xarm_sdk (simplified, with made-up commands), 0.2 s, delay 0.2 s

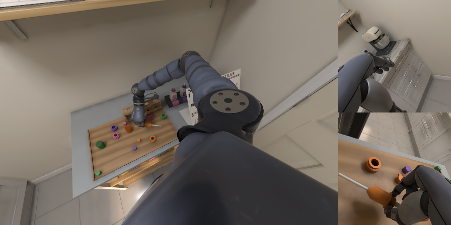R 433 -249 67, 1 0 -100, -54 84 0, 8, tips 15 29 125, 16 60 126, 6 44 69, -10 42 61, -22 40 56. L 430 420 386, 32 11 -94, -88 -32 -34, 96, tips 15 12 123, 21 -106 124, 4 -106 125, -13 -107 122, -28 -104 102. Base. Head -54 55. Camera 93 -58 701, 34 -46 -82, -81 -59 0
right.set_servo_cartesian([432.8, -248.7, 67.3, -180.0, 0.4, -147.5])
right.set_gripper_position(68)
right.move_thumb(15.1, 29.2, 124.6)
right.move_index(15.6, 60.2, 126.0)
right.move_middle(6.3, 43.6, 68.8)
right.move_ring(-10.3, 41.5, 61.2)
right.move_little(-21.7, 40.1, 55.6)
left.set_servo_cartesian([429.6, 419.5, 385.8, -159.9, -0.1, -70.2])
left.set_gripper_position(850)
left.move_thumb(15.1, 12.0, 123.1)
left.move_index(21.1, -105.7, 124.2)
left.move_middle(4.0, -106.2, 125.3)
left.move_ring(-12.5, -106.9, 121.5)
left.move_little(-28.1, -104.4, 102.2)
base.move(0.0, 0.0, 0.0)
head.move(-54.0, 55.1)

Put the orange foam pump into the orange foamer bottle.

right.set_servo_cartesian([433.0, -248.8, 168.5, -180.0, 0.6, -149.0])
right.set_gripper_position(0)
right.move_thumb(15.0, 34.6, 123.3)
right.move_index(16.3, 55.3, 124.7)
right.move_middle(6.2, 43.5, 68.3)
right.move_ring(-10.5, 41.7, 61.0)
right.move_little(-21.3, 39.7, 55.8)
left.set_servo_cartesian([429.0, 419.4, 385.9, -159.9, -0.1, -70.2])
head.move(-53.9, 55.0)
